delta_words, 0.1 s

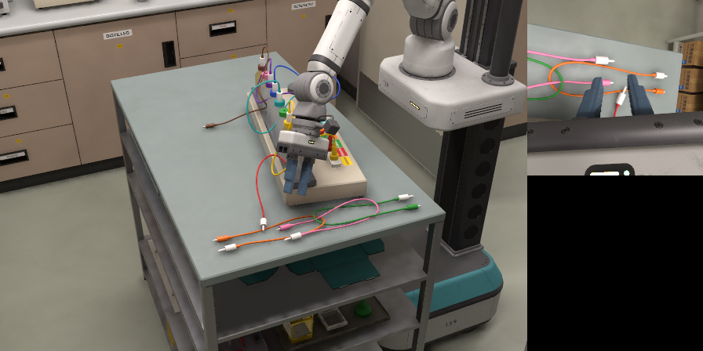R 49 816 1183, -20 83 -51, -76 -46 -46, 30. Base. Camera 924, -1 55 84, 100 3 0

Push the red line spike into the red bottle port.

R left 35 down 17 away 4 tipaway 1 cw 13 tipright 13
